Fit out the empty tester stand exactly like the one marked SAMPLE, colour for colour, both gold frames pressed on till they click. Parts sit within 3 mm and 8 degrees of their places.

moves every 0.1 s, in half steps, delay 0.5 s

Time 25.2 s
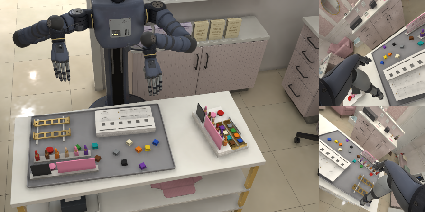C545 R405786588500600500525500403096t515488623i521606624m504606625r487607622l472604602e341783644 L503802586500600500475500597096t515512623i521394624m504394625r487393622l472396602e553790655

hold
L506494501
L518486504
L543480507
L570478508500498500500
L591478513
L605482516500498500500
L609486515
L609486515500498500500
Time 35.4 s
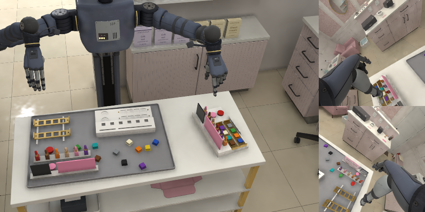C545 R390764548500600500522500402096t515488623i521606624m504606625r487607622l472604602e327761606 L568768551500600500475500597058t515503624i515404625m506456574r490460566l479461559e570765640

L422572494498524502500t500498500i500504500
L424572494498524500500t500498500
L424574494500524500500i500503500e491532496
L426574495500524502500t501488498i501512498m500500498r500499498l500500499
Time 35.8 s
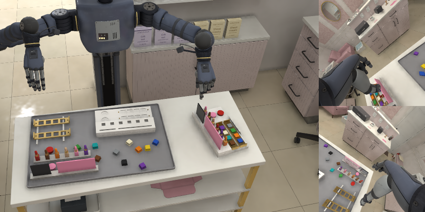C545 R389764548500600500522500402096t515488623i521606624m504606625r487607622l472604602e327761606 L554780550500600499490501599034t515487624i515421625m506456574r490460566l479461559e570773642

L424572494498524502500t500498500i500502500m500500499r500500499l500500501
L423572496498524502500i499497500m500500501r500500501l500500501
L425574497500524500500r500500501
L424574494500524500500m500500501
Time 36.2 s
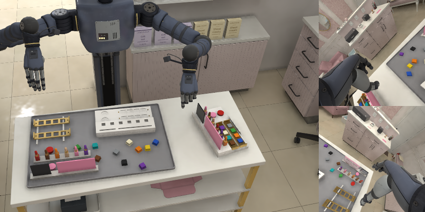C545 R389764548500600500522500402096t515488623i521606624m504606625r487607622l472604602e327761606 L538796549500600498508502600026t515482624i516426625m506456574r490460566l479461559e569781641

L424572494498524502500
L424572494498522502500
L426572495498522502500
L426574495498524500500
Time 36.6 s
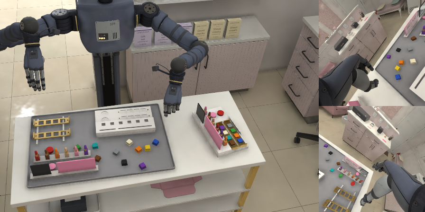C545 R389764548500600500522500402096t515488623i521606624m504606625r487607622l472604602e327761606 L521812548499600497526503597021t515478624i515429625m506456574r490460566l479461560e565789639

L425574497498524500500
L425574497498522502500
L433572496498520502500e463526482
L444564496498518500500
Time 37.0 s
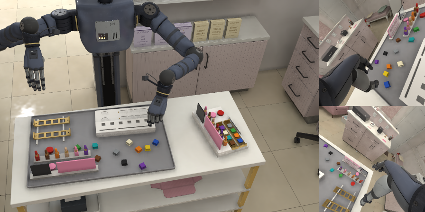C545 R389764548500600500522500402096t515488623i521606624m504606625r487607622l472604602e327761606 L505828546498600497542504591023t515479624i515427625m506456575r490460566l479461560e558798635

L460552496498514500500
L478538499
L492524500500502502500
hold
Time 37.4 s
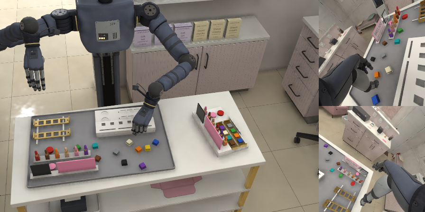C545 R389764548500600500522500402096t515488623i521606624m504606625r487607622l472604602e327761606 L488844545497600496557505582023t515479624i515427625m506456575r490460566l479461560e549805631

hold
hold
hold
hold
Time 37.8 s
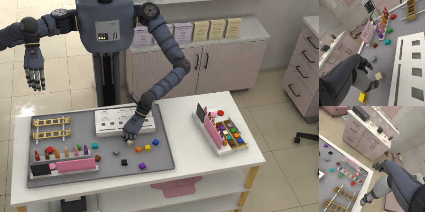C545 R389764548500600500522500402096t515488623i521606624m504606625r487607622l472604602e327761606 L481854545497600496564505577023t515479624i515427625m506456575r490460566l479461560e545808629

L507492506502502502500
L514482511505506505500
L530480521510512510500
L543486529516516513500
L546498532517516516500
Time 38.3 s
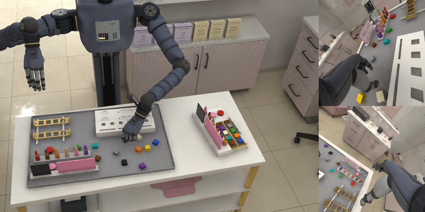C545 R389764548500600500522500402096t515488623i521606624m504606625r487607622l472604602e327761606 L481855545496600496564505577023t515479624i515427625m506456575r490460566l479461560e545808630

L541506529515514515500
L527516520510510510500
L512520509505504505500
L504516503
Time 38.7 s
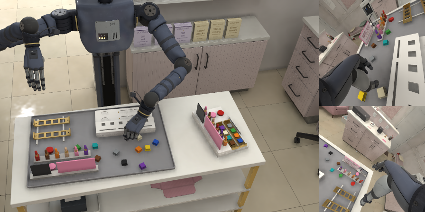C545 R389764548500600500522500402096t515488623i521606624m504606625r487607622l472604602e327761606 L485852548491600502568505573023t515479624i515427625m506456575r490460566l479461560e549806632

hold
hold
hold
L498516500502502500500t500494500i500504500
